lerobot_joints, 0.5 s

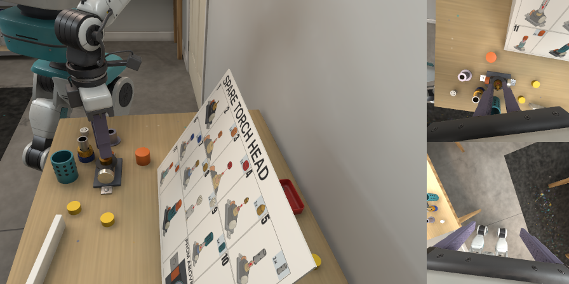R joints 123 14 -95 79 -58 98 -113, 439 -30 279, 0 0 -100, 0 -100 0, 128. L joints -33 125 11 94 121 -65 147, 438 458 80, 0 0 -100, 69 72 0, 26. Torso joints 313. Base. Camera 880 829 547, -75 -21 -63, -32 95 6
{"right_j1.pos": 123.4, "right_j2.pos": 13.5, "right_j3.pos": -95.5, "right_j4.pos": 79.5, "right_j5.pos": -58.5, "right_j6.pos": 98.3, "right_j7.pos": -113.3, "right_grip.pos": 100, "left_j1.pos": -32.9, "left_j2.pos": 125.4, "left_j3.pos": 11.1, "left_j4.pos": 93.8, "left_j5.pos": 120.6, "left_j6.pos": -64.6, "left_j7.pos": 146.6, "left_grip.pos": 20, "t1.pos": 312.5, "forward.pos": 0.0, "left.pos": 0.0, "turn_left.pos": 0.0}

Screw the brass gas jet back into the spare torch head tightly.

{"right_j1.pos": 123.3, "right_j2.pos": 13.5, "right_j3.pos": -95.5, "right_j4.pos": 79.5, "right_j5.pos": -58.5, "right_j6.pos": 98.3, "right_j7.pos": -113.3, "right_grip.pos": 100, "left_j1.pos": -32.4, "left_j2.pos": 127.2, "left_j3.pos": 8.9, "left_j4.pos": 93.8, "left_j5.pos": 122.9, "left_j6.pos": -62.9, "left_j7.pos": 163.0, "left_grip.pos": 0, "t1.pos": 312.6, "forward.pos": 0.0, "left.pos": -0.1, "turn_left.pos": 0.0}
